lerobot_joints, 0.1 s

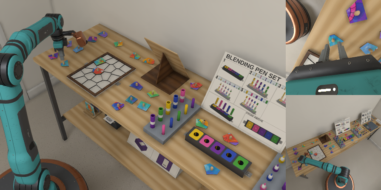R joints -69 8 99 0 73 77, 299 620 63, 0 0 -100, 14 99 0, 27. Base. Camera 370 -842 1092, 19 69 -69, 96 -27 -1
{"j1.pos": -69.1, "j2.pos": 7.5, "j3.pos": 99.2, "j4.pos": -0.3, "j5.pos": 73.0, "j6.pos": 77.4, "grip.pos": 24, "forward.pos": 0.0, "left.pos": 0.0, "turn_left.pos": 0.0}

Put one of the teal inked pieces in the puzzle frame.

{"j1.pos": -69.1, "j2.pos": 7.7, "j3.pos": 100.0, "j4.pos": -0.2, "j5.pos": 72.0, "j6.pos": 77.4, "grip.pos": 24, "forward.pos": -0.1, "left.pos": -0.2, "turn_left.pos": 0.0}
